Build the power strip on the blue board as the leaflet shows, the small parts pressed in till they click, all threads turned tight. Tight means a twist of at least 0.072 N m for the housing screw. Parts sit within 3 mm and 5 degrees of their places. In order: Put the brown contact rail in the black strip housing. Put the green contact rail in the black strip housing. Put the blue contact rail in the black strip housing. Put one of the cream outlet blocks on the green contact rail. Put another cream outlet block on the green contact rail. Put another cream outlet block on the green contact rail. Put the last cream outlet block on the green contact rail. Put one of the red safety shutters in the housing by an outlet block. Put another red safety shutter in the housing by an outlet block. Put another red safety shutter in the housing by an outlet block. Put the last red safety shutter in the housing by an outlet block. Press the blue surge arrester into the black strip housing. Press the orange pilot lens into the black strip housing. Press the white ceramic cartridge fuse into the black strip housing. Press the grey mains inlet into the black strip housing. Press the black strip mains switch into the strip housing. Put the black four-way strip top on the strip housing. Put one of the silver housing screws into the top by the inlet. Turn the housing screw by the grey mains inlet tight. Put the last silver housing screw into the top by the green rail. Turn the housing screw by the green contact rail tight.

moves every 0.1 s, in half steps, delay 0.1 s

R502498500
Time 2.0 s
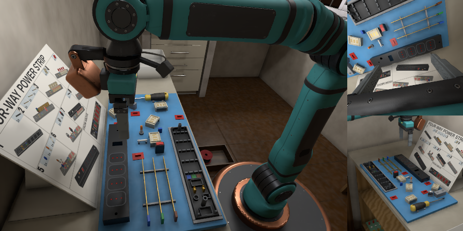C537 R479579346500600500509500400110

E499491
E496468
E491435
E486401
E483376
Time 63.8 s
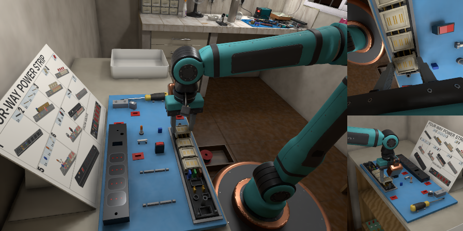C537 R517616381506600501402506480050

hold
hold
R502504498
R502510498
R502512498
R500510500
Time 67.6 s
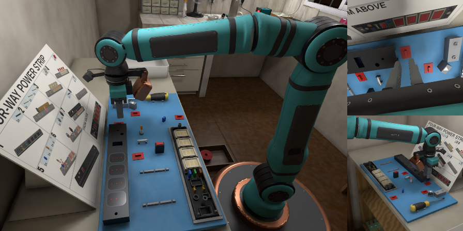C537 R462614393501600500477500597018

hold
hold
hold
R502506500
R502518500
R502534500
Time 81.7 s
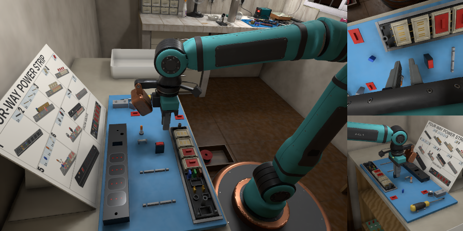C537 R500611382500600499519499402018

R404498603
R405498602
R411500597
R428508578
R449514556
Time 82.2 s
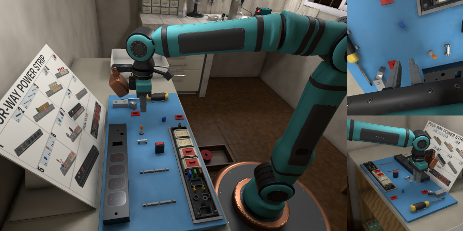C537 R480612404500600499518499402018

R474512530
hold
hold
hold
hold
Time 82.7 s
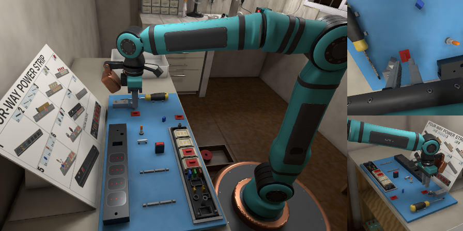C537 R473614411500600500518500402018

hold
hold
R500496498
hold
hold
R502498498
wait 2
R502506498
R502516498500498500500
R502534498
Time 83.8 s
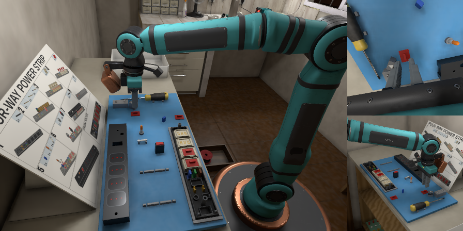C537 R473614411500600500518500402018

R502546500
R502546500
R502534500
R502518498
R502506498
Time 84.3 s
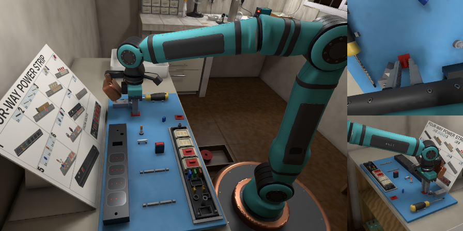C537 R473623411500600500519500402018

hold
hold
hold
R502498498500500500482
hold
hold
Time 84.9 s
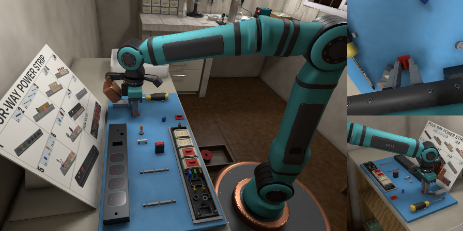C537 R473624411500600500519500402012

R500498500
hold
hold
hold
R507480493
R517462485
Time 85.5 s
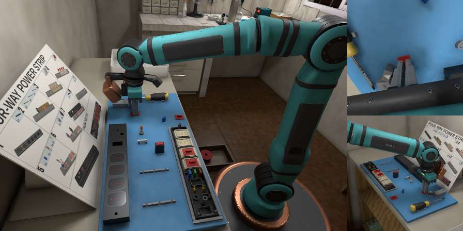C537 R473624411500600500519500402005

R539440467
R563432447
R586446427
R598468415
R603488410
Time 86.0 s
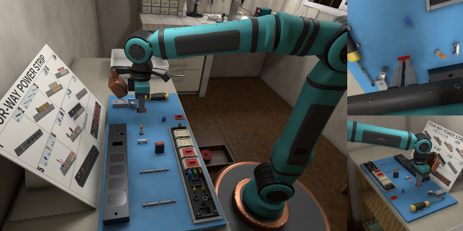C537 R482614404500600500519500402005

R604496408
R606498409
R606498409
R603498410
R596502417
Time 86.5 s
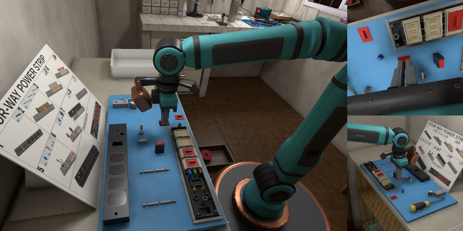C537 R504612384500600500519500402005

R578510434
R556518452
R532516474
hold
hold
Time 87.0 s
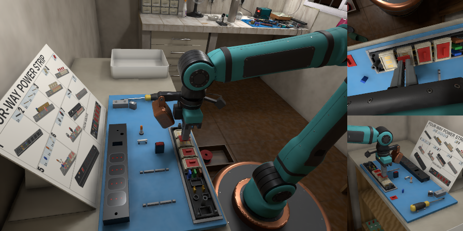C537 R519615371500600500519500402005

hold
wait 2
R502504500
R500510500
R500514500
R500512500
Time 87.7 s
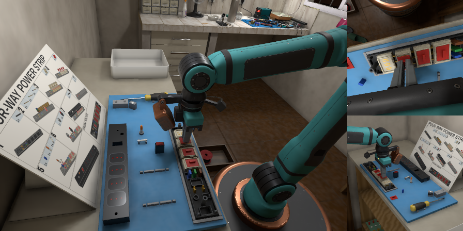C537 R519616371500600500519500402005

R502508500
R504504499
R502502498
hold
R500500500
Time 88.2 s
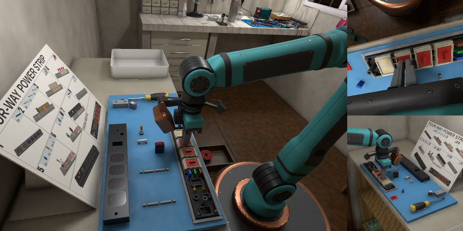C537 R519618370500600500519500402005

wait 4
R502500502
hold
hold
R502500500502500500510
R502500500502500500506
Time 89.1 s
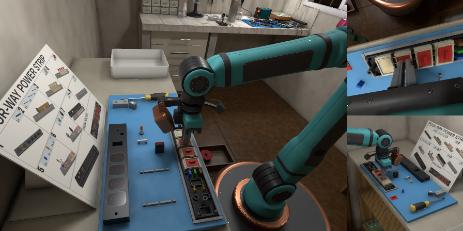C537 R519618371500600500519500402005

hold
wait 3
R502484500
R502470502
R501458516
R501460535
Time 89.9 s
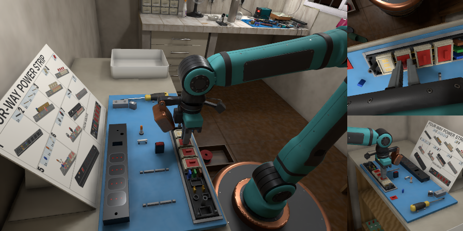C537 R519616371500600501519501402011

R497472569
R493486597500502500507
R493496619
R494498627500502500500
R494500629500502500500
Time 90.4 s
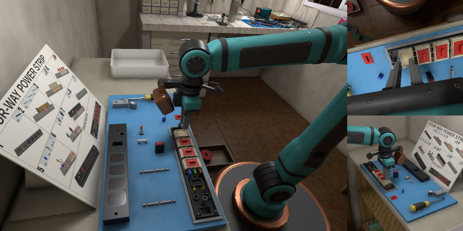C537 R518611385500600500518500402018

R493502623
R494510599502502500500
R496516570502502500500
R499514538
hold
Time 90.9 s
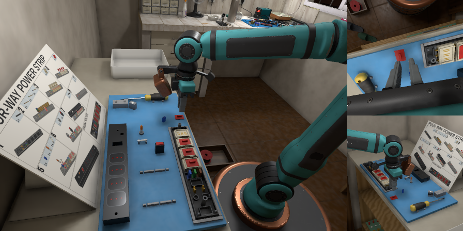C537 R516613409500600499517499401018

hold
hold
hold
R500508500502502500500
R500518500502504500500
R502534500
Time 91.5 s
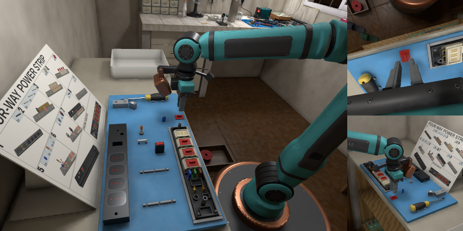C537 R516614411500600500516500401018

R502546498
R502544498
R502534498
R502520500
hold
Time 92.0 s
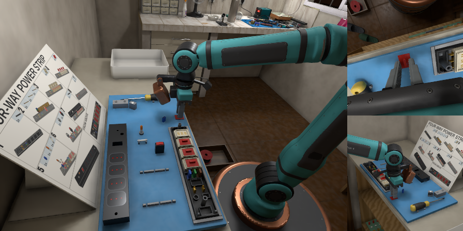C537 R516623411500600501515501401018

hold
hold
R502498500500500500482
hold
hold
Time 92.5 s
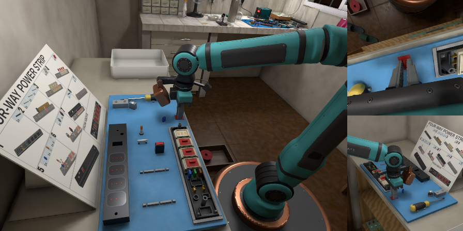C537 R516624411500600501515501401005

hold
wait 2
R502478490
R502458474
R503438440500498500500
R506434408500496500500
